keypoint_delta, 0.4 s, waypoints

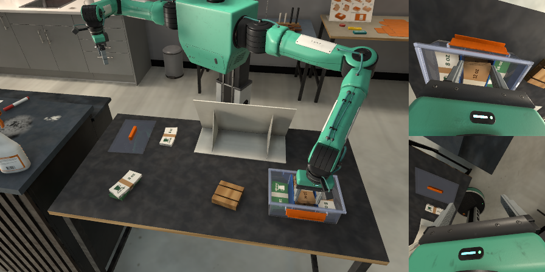R -518 570 1316, -1 100 1, -45 -1 89, 110. L 339 800 608, -3 100 4, -98 -3 17, 63. Base. Camera 893, -2 64 77, 100 2 0

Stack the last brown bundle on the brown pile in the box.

R500500500 L500500500476499504522501496 B500500500
